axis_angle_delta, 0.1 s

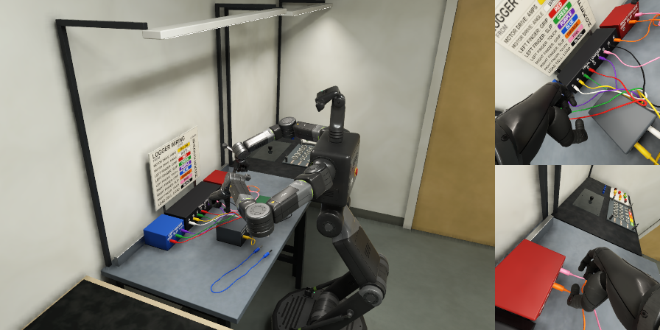R 592 -227 938, 30 9 -95, -6 -99 -11, 17, tips 17 24 106, 17 69 108, 6 43 74, -10 40 66, -22 39 60. L 450 250 995, -1 -1 -100, -94 35 0, 17, tips 16 -25 106, 17 -69 107, 6 -44 75, -10 -40 66, -22 -39 60. Base. Camera -256 1614 1947, 35 -83 -43, -92 -39 -1

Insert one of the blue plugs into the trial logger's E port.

right position: -0.5 -0.7 0.2; rotation: 0.78 -0.63 -0.01 0.6; gripper: 1.7; thumb: 0.0 0.0 0.0; index: 0.0 0.0 0.0; middle: 0.0 0.0 -0.1; ring: 0.0 0.0 0.0; little: 0.0 0.0 0.0
left position: -0.6 -0.7 0.5; rotation: 0.71 -0.69 -0.10 0.6; gripper: 1.7; thumb: 0.0 -0.1 0.0; index: 0.0 0.1 0.0; middle: 0.0 0.0 0.0; ring: 0.0 0.0 0.0; little: 0.0 0.0 0.0
base: -3.0 -3.3 -0.2
